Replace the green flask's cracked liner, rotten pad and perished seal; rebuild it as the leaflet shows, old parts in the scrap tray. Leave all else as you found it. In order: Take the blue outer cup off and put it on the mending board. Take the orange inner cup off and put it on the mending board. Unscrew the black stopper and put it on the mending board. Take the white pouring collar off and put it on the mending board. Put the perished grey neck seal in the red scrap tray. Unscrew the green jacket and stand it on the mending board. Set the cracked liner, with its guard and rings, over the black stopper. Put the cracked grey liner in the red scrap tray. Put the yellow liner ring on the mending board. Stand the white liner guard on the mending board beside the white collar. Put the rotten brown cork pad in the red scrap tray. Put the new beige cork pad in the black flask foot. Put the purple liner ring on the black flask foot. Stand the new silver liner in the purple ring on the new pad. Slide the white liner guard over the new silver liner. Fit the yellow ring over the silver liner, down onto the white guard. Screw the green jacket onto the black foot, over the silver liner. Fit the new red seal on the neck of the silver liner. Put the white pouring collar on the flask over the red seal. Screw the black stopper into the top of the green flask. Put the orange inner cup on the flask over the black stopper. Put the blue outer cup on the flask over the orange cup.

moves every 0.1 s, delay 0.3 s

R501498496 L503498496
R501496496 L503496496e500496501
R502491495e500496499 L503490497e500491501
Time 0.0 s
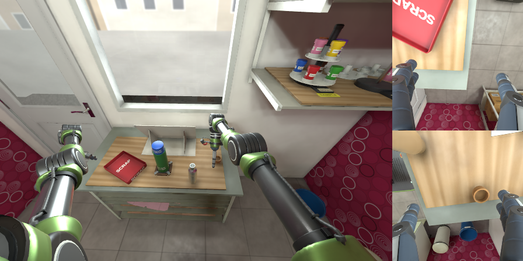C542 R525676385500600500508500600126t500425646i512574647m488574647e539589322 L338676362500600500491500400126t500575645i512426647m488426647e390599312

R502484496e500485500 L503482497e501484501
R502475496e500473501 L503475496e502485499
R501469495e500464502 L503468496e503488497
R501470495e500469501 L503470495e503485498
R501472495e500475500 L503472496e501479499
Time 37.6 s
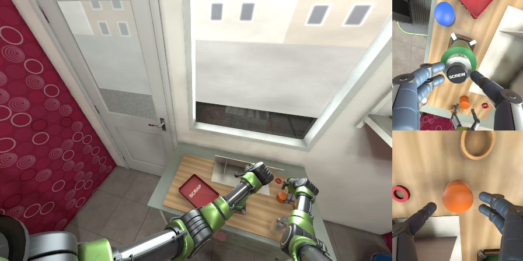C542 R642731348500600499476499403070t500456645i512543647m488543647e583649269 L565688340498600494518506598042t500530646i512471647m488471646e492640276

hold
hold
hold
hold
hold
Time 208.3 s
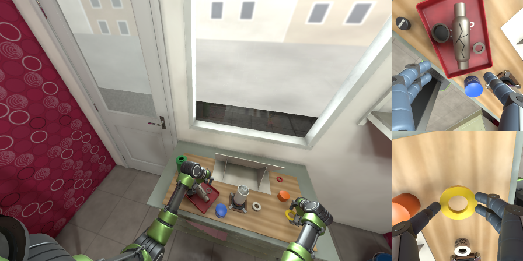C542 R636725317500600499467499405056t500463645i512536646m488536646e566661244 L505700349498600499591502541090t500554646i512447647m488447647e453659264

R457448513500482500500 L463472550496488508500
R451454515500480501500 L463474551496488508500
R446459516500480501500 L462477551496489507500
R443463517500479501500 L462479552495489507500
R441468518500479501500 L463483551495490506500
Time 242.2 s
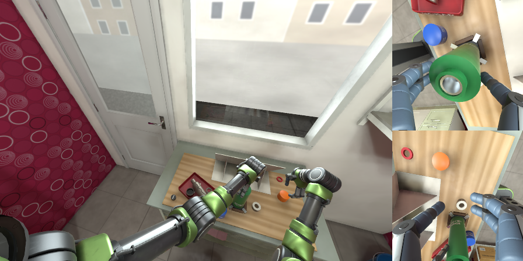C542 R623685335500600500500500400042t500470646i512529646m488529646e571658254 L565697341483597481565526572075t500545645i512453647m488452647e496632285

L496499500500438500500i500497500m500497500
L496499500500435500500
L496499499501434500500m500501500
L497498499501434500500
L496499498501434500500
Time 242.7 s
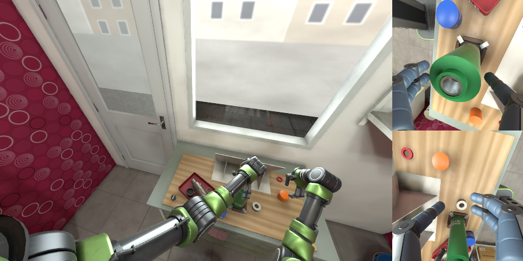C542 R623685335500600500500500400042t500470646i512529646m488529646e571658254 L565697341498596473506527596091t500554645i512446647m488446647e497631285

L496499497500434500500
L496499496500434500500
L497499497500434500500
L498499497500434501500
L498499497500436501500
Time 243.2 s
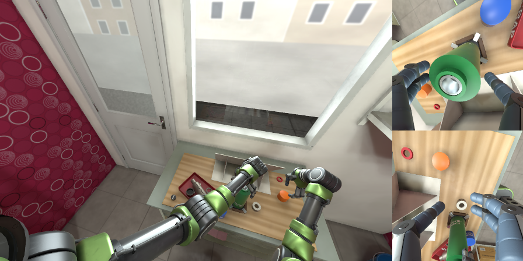C542 R623685335500600500500500400042t500470646i512529646m488529646e571658254 L564697340521596484424526559091t500554645i512446647m488446647e498630285

L498498497500445501500
L498499497500457500500
L498499498499474500500
L498499498499487500500
hold
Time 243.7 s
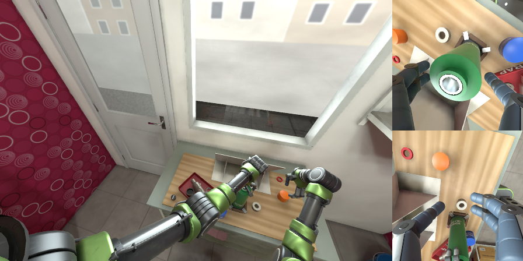C542 R623685335500600500500500400042t500470646i512529646m488529646e570658254 L564697340525597507406526476091t500554645i512446647m488446647e499627287

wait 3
L499499499
Lt500490500i500508500m500508500
Lt500487500i500512500m500512500
Lt500487500i500512500m500512500
Lt500494500i500504500m500505500
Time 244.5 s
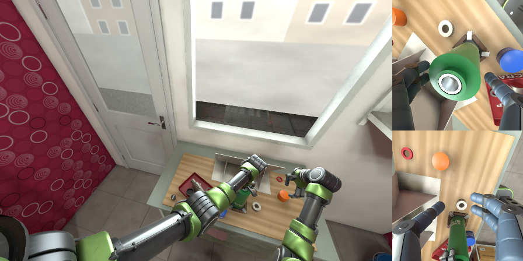C542 R623685335500600500500500400042t500470646i512529646m488529646e570658254 L564697340523597510412525460091t500554645i512446647m488446647e499627287

Lt500493500i500505500m500504500
L498499499501501499500t500479497i500515499m500515499
L498499499501507499500t500466492i500526496m500526496
L498499500500518499500t500464490i500529495m500529495
L499499500500530500500t500464490i500531494m500531494
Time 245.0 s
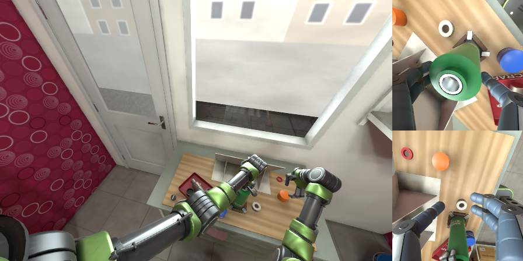C542 R623685335500600500500500400042t500470646i512529646m488529646e570658254 L564697340523597510412525460073t500545645i512454647m488454647e499627287

L499498501500540500500t500465491i500531495m500530495
L499498501501545499500t500467492i500530495m500529495
L499498501501547499500i500529495
L499499501501547499500t500468493i500528496m500527496
L500499501500547500500t500469493
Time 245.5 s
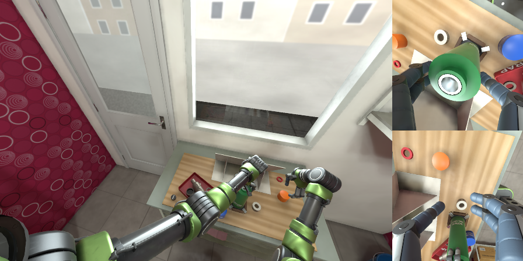C542 R623685335500600500500500400042t500470646i512529646m488529646e571658254 L564697340525597501403525494070t500542645i512454647m488455647e499627287

L500499501500547500500i500527496
L500498501500547499500
L500498500500547499500
L500498500500547499500
L500498500500547499500
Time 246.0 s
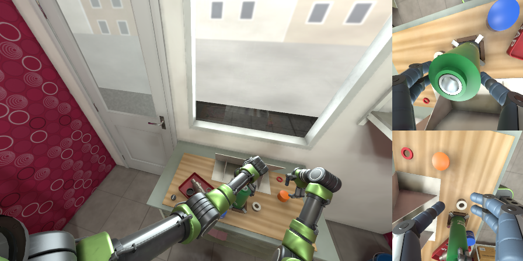C542 R623685335500600500500500400042t500470646i512529646m488529646e571658254 L564697341520597484422525557070t500542645i512454647m488455647e499628286

L500498500500547499500
L500498499500547499500
L501498499500548500500
L501498499500548500500
L501498499500548500500
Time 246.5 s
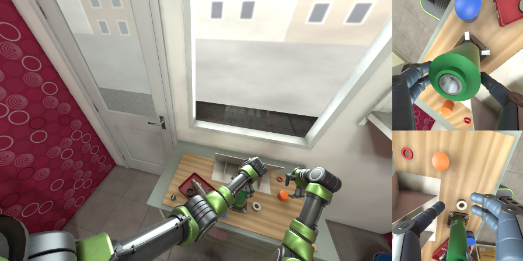C542 R623685335500600500500500400042t500470646i512529646m488529646e570658254 L565697341506597475477526594070t500542645i512454647m488455647e497630285

L500498499499542499500
L498499499500500500500
Lt500470493i500529495m500524496
hold
hold
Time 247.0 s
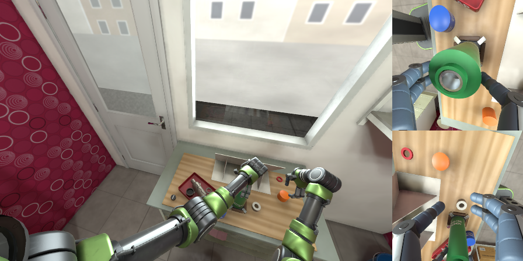C542 R623685335500600500500500400042t500470646i512529646m488529646e570658255 L566697341490597477537525589069t500541644i512453647m488457647e496631284

hold
L495500499499500501500
L495500499499505501500t500472494i500528496m500522497
L495500500499510501500i500527496
L495500500499515501500
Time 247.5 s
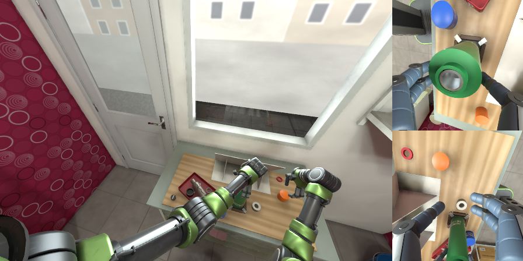C542 R623685335500600500500500400042t500470646i512529646m488529646e570658255 L566697341494597476525524594069t500541644i512454647m488457647e496632284

L496500500499518501500t500473495m500521497
L496500500499519501500
L495500501499519501500
L498499500500497499500
hold
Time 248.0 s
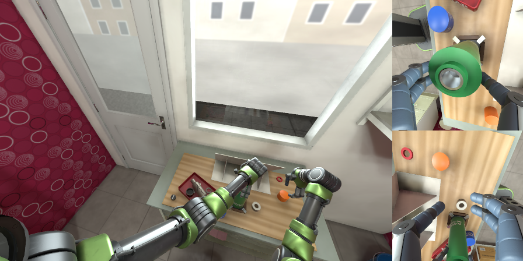C542 R623685335500600500500500400042t500470646i512529646m488529646e570658255 L566697341490597478540524588068t500541644i512453647m488458647e496632285

hold
hold
L498499499499500501500
L499499499500500500500
hold
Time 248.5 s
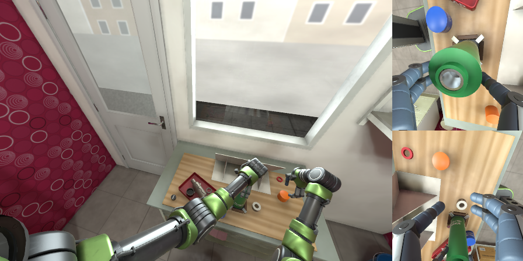C542 R623685335500600500500500400042t500470646i512529646m488529646e570658255 L567697341491597479540523589069t500541644i512454647m488457647e496632284

hold
hold
Lt500478497i500521498m500516498
L497499499499499501500t500492500i500508500m500506500
Lt500501500i500499500m500499500
L497498499t500502500i500498500m500498500
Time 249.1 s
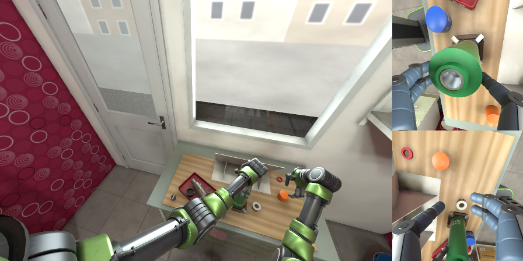C542 R623685335500600500500500400042t500470646i512529646m488529646e570658254 L567697341491597479541523588069t500541644i512454647m488458647e496632284

L498493499t500503500i500497500m500497500
L498485499t500503500i500496500m500496500
L498473499t500512500i500489500m500490500
L499465498i500492500m500490500
L499467498t500508501i500497500m500494500
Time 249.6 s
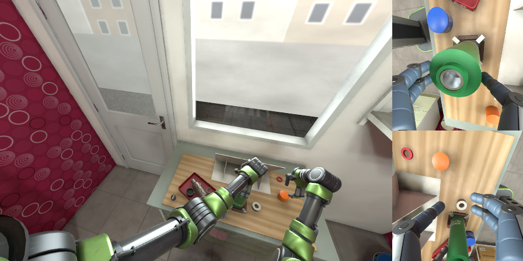C542 R623685335500600500500500400042t500470646i512529646m488529646e570658254 L567696341490597478540524588075t500545645i512451647m488454647e496632284

L499474498i500502500
L499484499
hold
hold
hold
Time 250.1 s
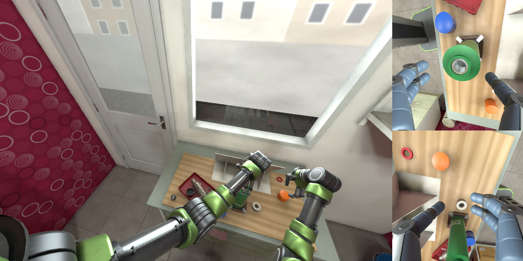C542 R623685335500600500500500400042t500470646i512529646m488529646e571658254 L567684340490597478540524589093t500556646i512444647m488446647e497632284

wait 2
R499501499
R499503499e501504501 Le501502501
R499507499e501507501 L499498499e502505502
R499509499e501511501 Le502509502
R499511499e501513501 Le502510502
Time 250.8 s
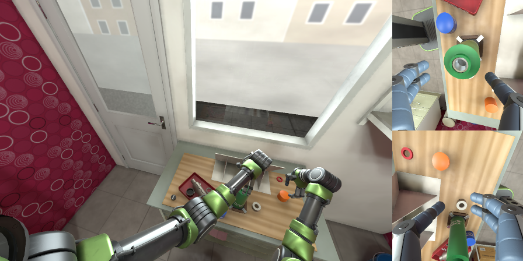C542 R623685335500600500500500400042t500470646i512529646m488529646e571658254 L567683340490597478540524588093t500556646i512445647m488446647e497632284

R499513499e501515501 Le502512502
R499516499e501517501 Le503513502
R499518499e501519501 Le503515503
R498521499e501522501 Le504516503
R498522499e501524501 Le504518504
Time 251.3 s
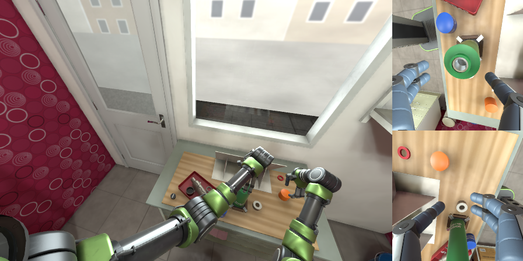C542 R623685335500600500500500400042t500470646i512529646m488529646e571657254 L567678340490597478540524588093t500556646i512445647m488446647e497630284

R499524499e501525501 Le505518504
R499525499e501525501 Le505518504
R499526499e501525501 Le505518504
R499527499e500526501 Le505518504
R499527499e500526501 Le506517505
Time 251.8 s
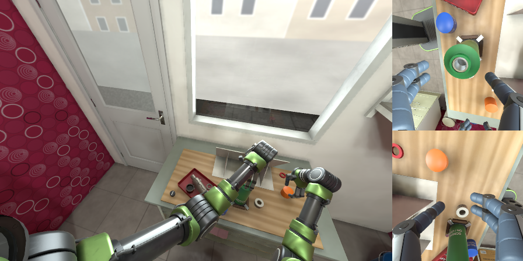C542 R623685335500600500500500400042t500470646i512529646m488529646e571657254 L567668341490597478540524588093t500556646i512445647m488446647e498628285

R499527499e500526500 Le506517505
R499527499e500526500 Le506516505
R499527499e500526500 Le506516505
R499526499e501526501 Le506516505
R499525499e501526501 Le506516505
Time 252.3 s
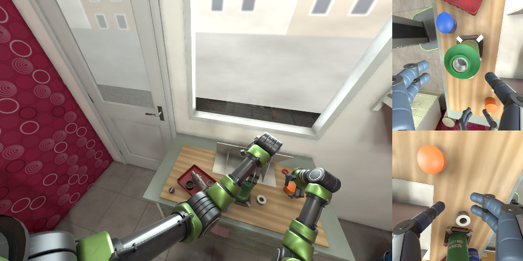C542 R623686335500600500500500400042t500470646i512529646m488529646e570657254 L567657341490597478540524588093t500556646i512445647m488446647e500625287

R499523499e501526501 Le506515505
R499522499e501525502 Le506514505
R499520499e502525502 Le506514505
R499518499e502522502 Le506512505
R499516499e501519502 Le505510504
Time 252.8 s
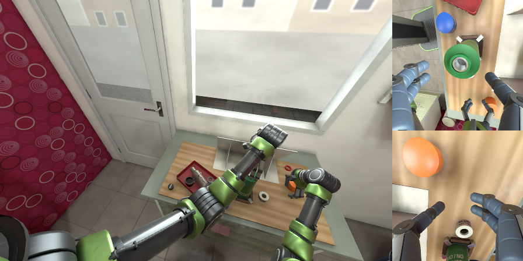C542 R623686335500600500500500400042t500470646i512529646m488529646e570657254 L567645341490597478540524589093t500556646i512445647m488446647e503621288

R499514499e501515501 L498500499e504507503
R499511499e501512501 Le503505503
R499509499e501509501
R499506499e501506501
L499500498
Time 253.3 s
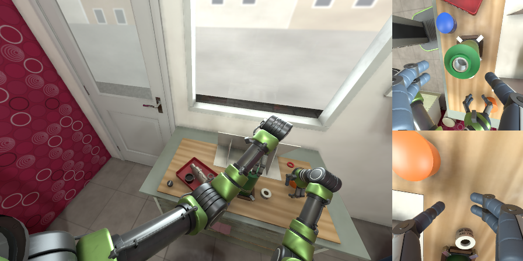C542 R623685335500600500500500400042t500470646i512529646m488529646e571657254 L567636341490597478540524588093t500556646i512445647m488446647e505618290

hold
hold
hold
R499493499t500497500i500503500m500503500
R500484500
R504470502
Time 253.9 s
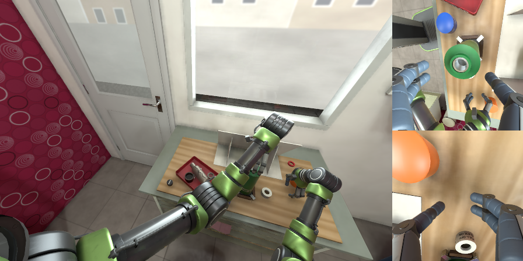C542 R623685335500600500500500400042t500470646i512529646m488529646e571658255 L567634340490597478540524588093t500556646i512445647m488446647e505618290

R509461504
R517458507
R526463511500499500500
R537473517
R546483522
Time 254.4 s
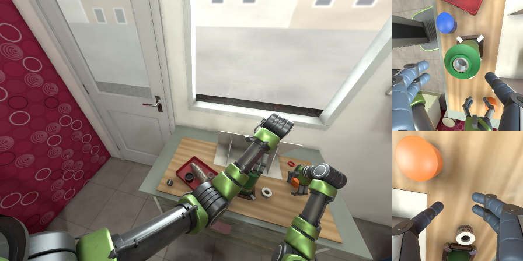C542 R624677336500600500500500400047t500467645i512532646m488532646e573656258 L567634340490597478540524588093t500556646i512445647m488446647e505618290

R550491530
R548495537500499500500
R538497547
R527498554500499499500
R514501559
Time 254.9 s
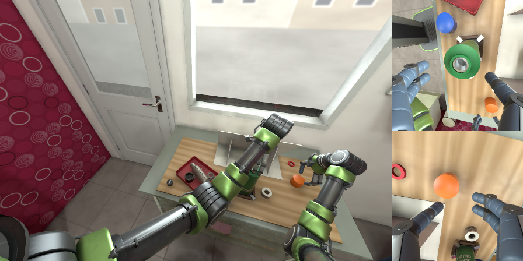C542 R640666344499600500501500400048t500467645i512532646m488532646e587647269 L567634340490597478540524588093t500556646i512445647m488446647e505618290

R505505559500499499500
R500514552
R498524543
R498535530 L499499499
R497540520
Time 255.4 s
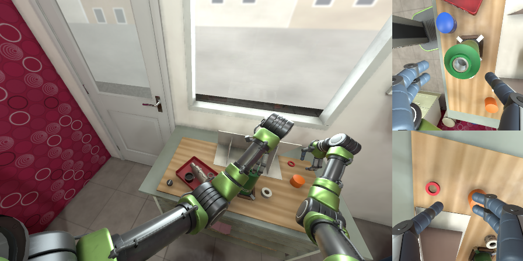C542 R652667366499600499502499400048t500467645i512532646m488532646e598631285 L566634340490597478540524588093t500556646i512445647m488446647e505618290

R498537510
R498527505
R498516501
hold
hold
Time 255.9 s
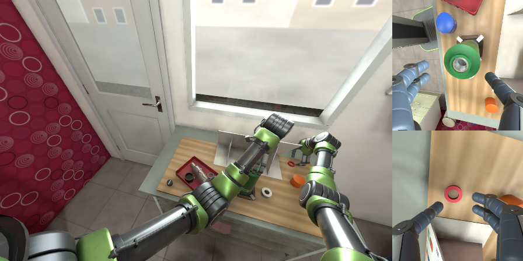C542 R652680379499600498503498400048t500467645i512532646m488532646e600620294 L567634340490597478540524588093t500556646i512445647m488446647e505618290

hold
hold
R498501501
R498505503
R498509504
R498511502
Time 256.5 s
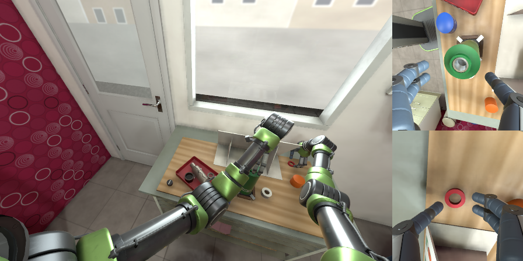C542 R652685380500600499503499400048t500467645i512532646m488532646e600620294 L567634340490597478540524588093t500556646i512445647m488446647e505618290

R498511500
R499508499
R498505498
hold
R498499497
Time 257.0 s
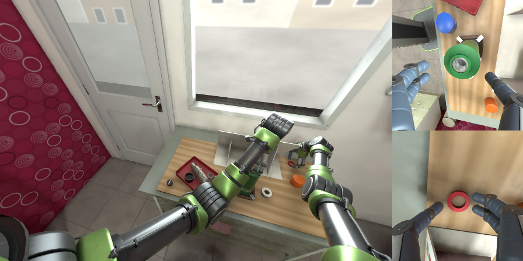C542 R652689382500600499503499400048t500467645i512532646m488532646e601616296 L567634340490597478540524588093t500556646i512445647m488446647e505618290

hold
hold
hold
Rt500505500i500496500m500496500
R498499498
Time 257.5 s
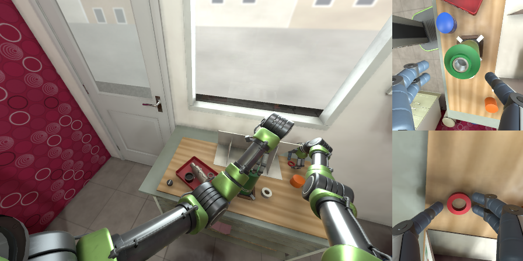C542 R652690382500600499503499400048t500467645i512532646m488532646e601615297 L567634340490597478540524588093t500556646i512445647m488446647e505618290

Ri500496500m500496500
Rt500505500i500496500m500496500
Rt500505500i500496500m500496500
Rt500505500i500496500m500496500
Rt500505500i500496501m500496501
Rt500503499i500496500m500496500
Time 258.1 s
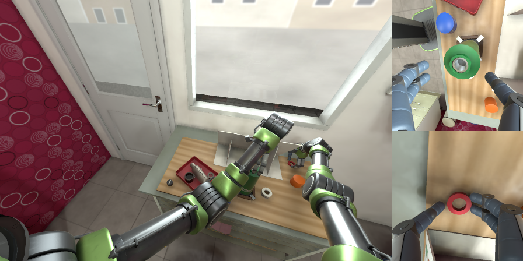C542 R652690382500600499503499400041t500470646i512528646m488528646e602614297 L567634340490597478540524588093t500556646i512445647m488446647e505618290

Rt500502499i500499500m500499500
Rt500506498i500498499m500498499
Rt500510498i500496499m500496499
R498500497
Ri500495498m500495498
R498501497t500508498
hold
R498500497i500495499
R498497497
